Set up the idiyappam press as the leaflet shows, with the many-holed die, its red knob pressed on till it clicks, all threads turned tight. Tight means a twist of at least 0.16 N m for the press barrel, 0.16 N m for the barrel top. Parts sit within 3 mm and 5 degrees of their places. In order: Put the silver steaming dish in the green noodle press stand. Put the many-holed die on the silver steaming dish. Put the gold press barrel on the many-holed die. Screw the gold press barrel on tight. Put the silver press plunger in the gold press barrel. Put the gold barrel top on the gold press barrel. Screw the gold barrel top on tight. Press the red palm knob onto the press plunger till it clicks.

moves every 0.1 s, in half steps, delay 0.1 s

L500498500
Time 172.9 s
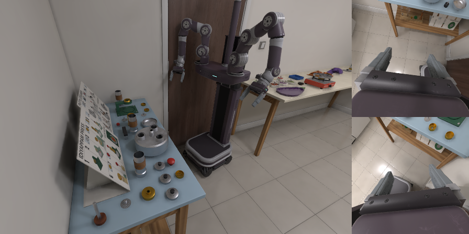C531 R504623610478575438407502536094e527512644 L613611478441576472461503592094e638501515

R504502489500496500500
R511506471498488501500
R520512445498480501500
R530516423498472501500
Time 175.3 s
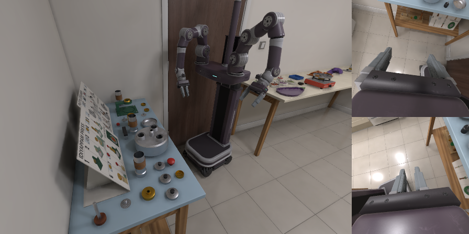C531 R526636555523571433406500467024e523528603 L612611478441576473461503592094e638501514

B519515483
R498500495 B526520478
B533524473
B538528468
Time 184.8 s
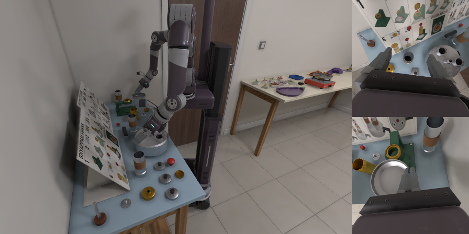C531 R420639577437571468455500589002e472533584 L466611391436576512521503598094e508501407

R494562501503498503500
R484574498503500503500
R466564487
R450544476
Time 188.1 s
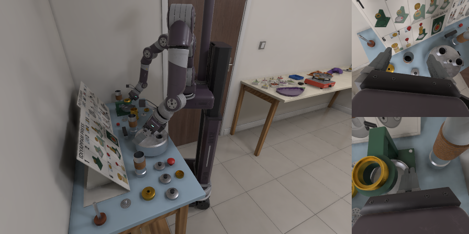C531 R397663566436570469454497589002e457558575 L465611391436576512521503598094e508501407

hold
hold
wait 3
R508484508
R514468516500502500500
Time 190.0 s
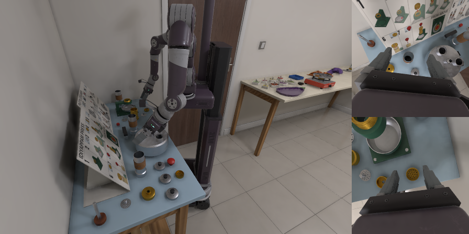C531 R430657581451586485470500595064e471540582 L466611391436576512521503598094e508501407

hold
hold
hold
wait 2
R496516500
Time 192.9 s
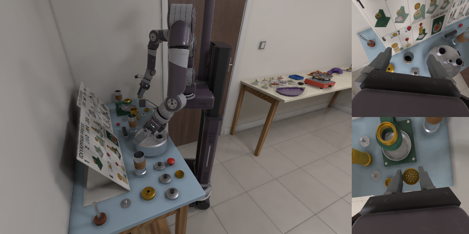C531 R425644575454586479458499591043e469528577 L466611391436576512521503598094e508501407

R447478440500478500500
R455494448498484501500
R469500465498490501500
R483500481
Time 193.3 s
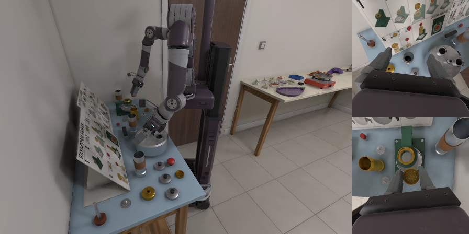C531 R415638563458587473444499583043e463524570 L465611391436576512521503598094e508501407

R494498492
R498498496
hold
R500498500500498500500
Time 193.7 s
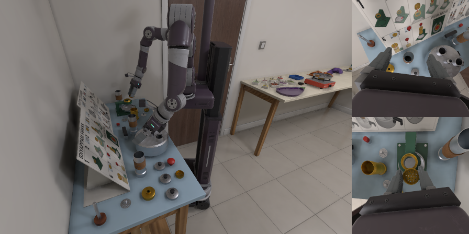C531 R412638560459586472443499582043e461525568 L466611391436576512521503598094e508501407

R501498502
hold
hold
hold
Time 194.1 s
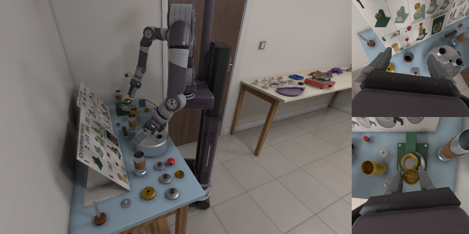C531 R412638560459587471442499581043e461525568 L466611391436576512521503598094e508501407

R487500490
R474502481
R467504475
R466502478498502501500
R478506486
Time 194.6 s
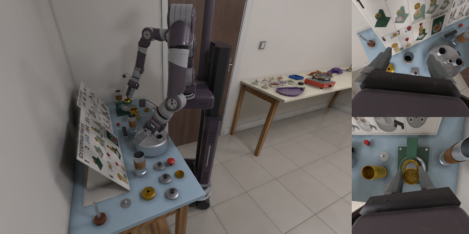C531 R407639556459587471442499581043e458526565 L466611391436576512521503598094e508501407

R489506494
R497504499
hold
R503500501
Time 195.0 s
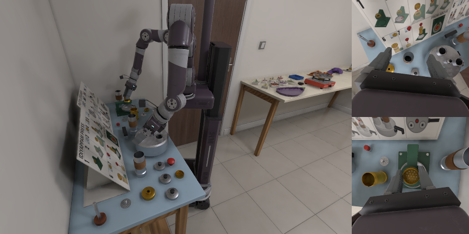C531 R403641554459586471443500582043e456528564 L465611391436576512521503598094e508501407

hold
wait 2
R503500501
R503502501
R501504502
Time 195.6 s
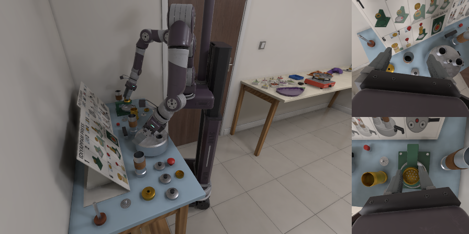C531 R404641553459586471443500582043e456528564 L465611391436576512521503598094e508501407

R501508502
R503510501
R502508499
R501508502
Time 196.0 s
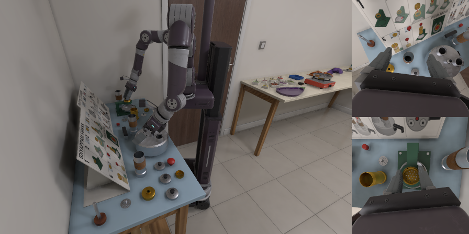C531 R404643553459586471443500582043e455530564 L465611391436576512521503598094e508501407

R503498501
hold
hold
hold
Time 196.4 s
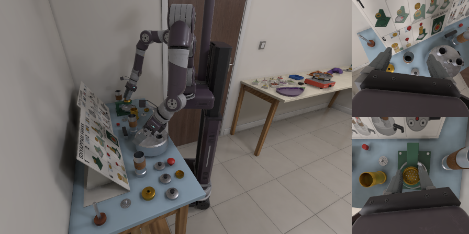C531 R404643553459586471443500582043e455530564 L466611391436576512521503598094e508501407

hold
hold
R501498502500500500513
hold
hold
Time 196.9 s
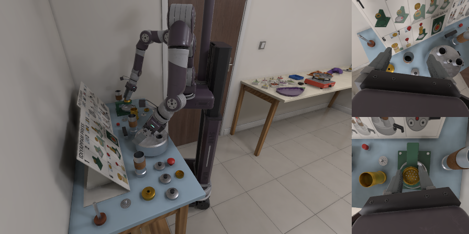C531 R404643553459586471443500582048e455530564 L465611391436576512521503598094e508501407

hold
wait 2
R504484494502496499500
R509472485504492498500
R516474471509482496500
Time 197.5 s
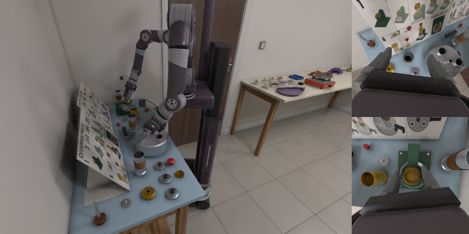C531 R404641552460587471441500581056e455529563 L465611391436576512521503598094e508501407

R522486460513472494500
R522494455515468494500
R523498453516466493500
R525498452516464493500
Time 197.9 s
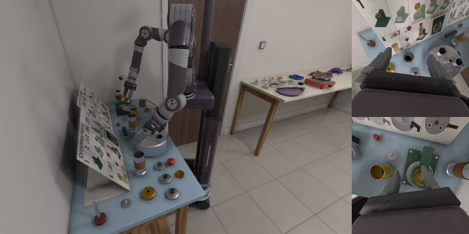C531 R408638545467590472428495569056e455523557 L466611391436576512521503598094e508501407

R524498450516466491516
R525500447514466492500
R526502449515466494500
R524502455516466493500
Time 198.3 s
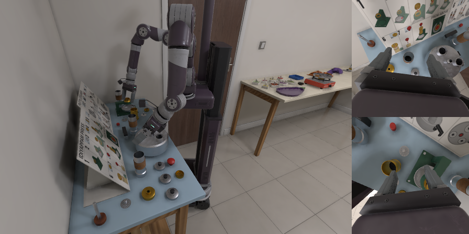C531 R413638532481596478411492545072e453520548 L465611391436576512521503598094e508501407

R521504458516466491500
R521508458514466492500
R522510455515466494500
R521512454515466494500
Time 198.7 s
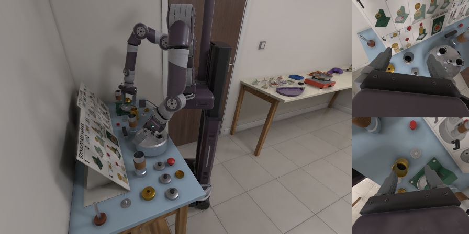C531 R418640522491599487402494519072e449519537 L465611391436576512521503598094e508501407

R523514453515466494500
R522514455515470494500
R519514463513474494500
R513512475507482497500
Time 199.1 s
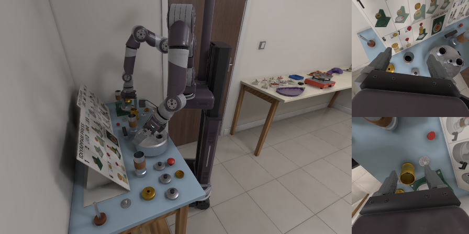C531 R422643513497600496400497498072e450522525 L465611391436576512521503598094e508501407

R507506486504490498500
R506502493501496497500
hold
R503498501500498500500
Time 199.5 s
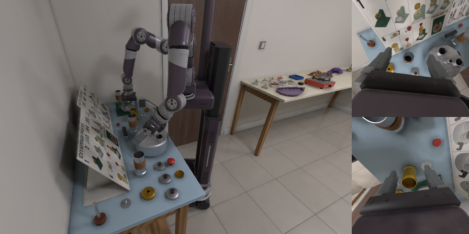C531 R424645509500600500401500488072e450524520 L465611391436576512521503598094e508501407

hold
hold
hold
hold
R502500519
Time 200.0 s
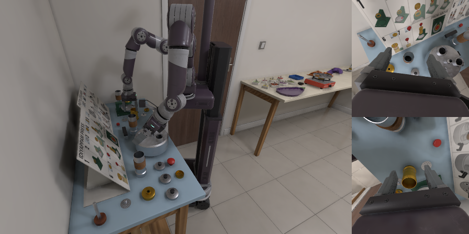C531 R424645509500600500401500487072e450524520 L465611391436576512521503598094e508501407

R504500540
R507500560498502501500
R507500576
R507500571
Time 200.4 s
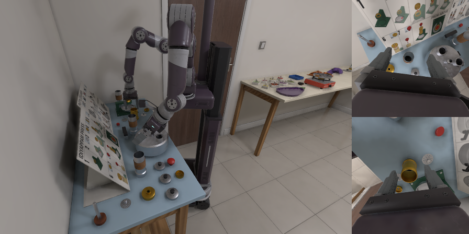C531 R425645518500600500401500488072e449523525 L465611391436576512521503598094e508501407

R506500554
R504500533
R504500518
R503498512
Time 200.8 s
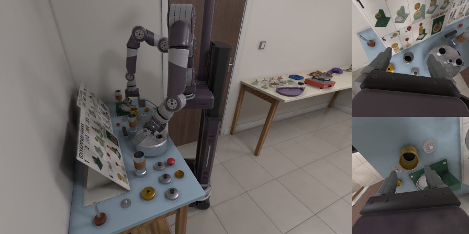C531 R425646528500600499401499488072e447522533 L465611391436576512521503598094e508501407

hold
hold
hold
hold
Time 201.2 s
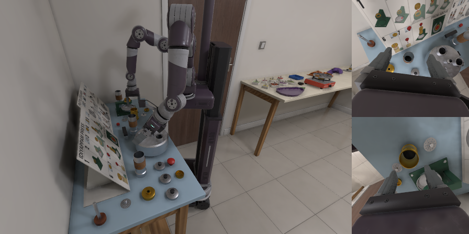C531 R426645529500600500401500488072e447522534 L465611391436576512521503598094e508501407

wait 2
R502514486
R504530470
R506544469499500498500
R505550476
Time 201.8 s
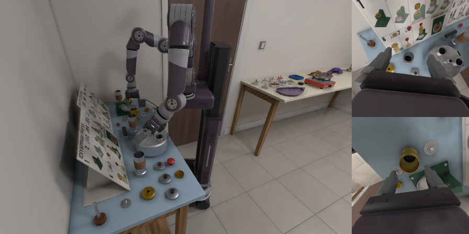C531 R426648527500600500401500488072e446525531 L466611391436576512521503598094e508501407

R503542488
R501526497
R503514501
hold
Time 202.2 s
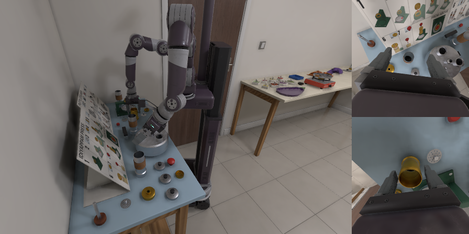C531 R426658522501600500401501488072e443533528 L465611391436576512521503598094e508501407

R501500502
hold
hold
R501500502500500500466
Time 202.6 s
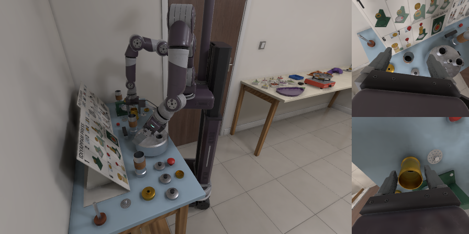C531 R426659522501600500401500488072e443534528 L465611391436576512521503598094e508501407

hold
R503498501
hold
hold
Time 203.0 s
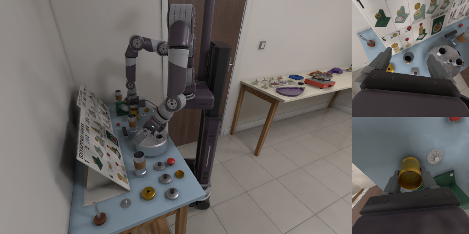C531 R426659522500600500401500488052e443534528 L465611391436576512521503598094e508501407

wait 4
R503496501
hold
hold
R502478504
R499454507
R493430518500502500500
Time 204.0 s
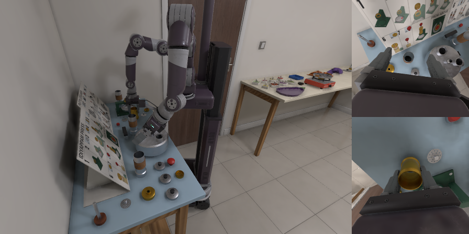C531 R426656523501600500401500488052e443533528 L465611391436576512521503598094e508501407

R488410532500504500500
R485404540500504500500
R483406545500504500500
R477412552500504500500
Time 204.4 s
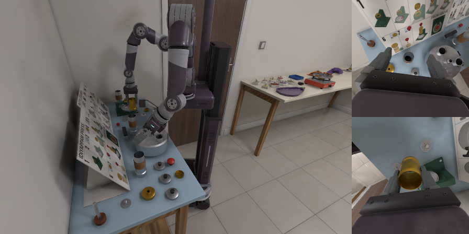C531 R424640528500600499400500490052e449518534 L465611391436576512521503598094e508501407

R473420562502504499500
R466444576502504499500
R460470588500506500500
R458494593500506500500
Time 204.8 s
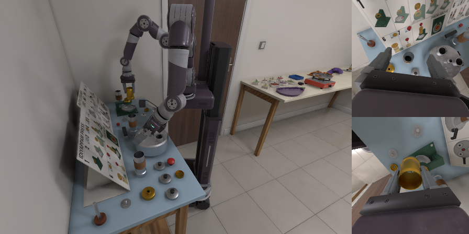C531 R416623543501600499400500494052e455509544 L466611391436576512521503598094e508501407

R461508594
R466514581501504502500
R472512565
R482508543
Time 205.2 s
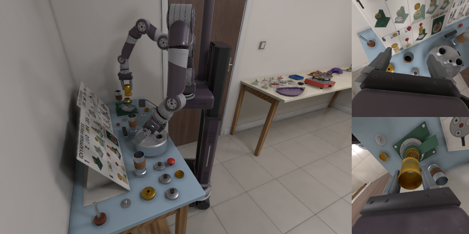C531 R409625560501600499400501497052e451513556 L465611391436576512521503598094e508501407

R492504526
R497500512
R499498507
hold
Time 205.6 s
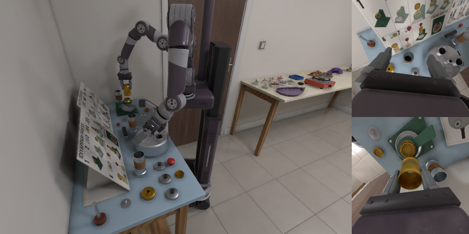C531 R406627566500600499400500497052e450516559 L465611391436576512521503598094e508501407

hold
hold
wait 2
R505498481
R506500460
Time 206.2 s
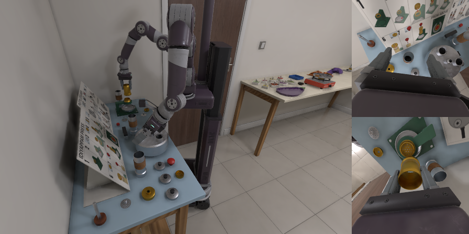C531 R405627566500600500400500497052e449517560 L465611391436576512521503598094e508501407

R506506449502502499500
R504512450
R503516468500500500500
R501514488
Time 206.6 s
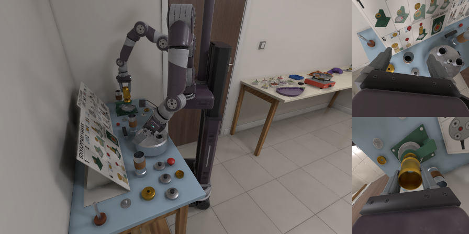C531 R406629555501600501400501498052e448517553 L465611391436576512521503598094e508501407

R503508501
hold
R503498501
hold
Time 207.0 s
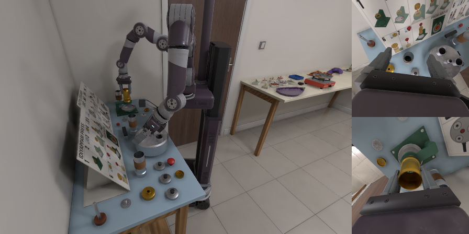C531 R406632555501600500400501498052e447519553 L465611391436576512521503598094e508501407

hold
hold
hold
R502498504
R502502504
